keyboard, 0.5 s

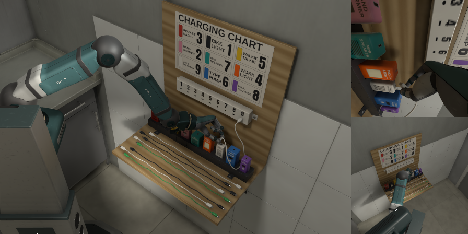R 177 999 975, 66 64 -38, 63 -19 75, 1, tips 19 35 125, 16 56 126, 7 45 63. Base. Camera 1989, 0 67 74, 100 0 0

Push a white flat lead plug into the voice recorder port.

> a4 r11 s8 e1 x1 thumb -1 0 0
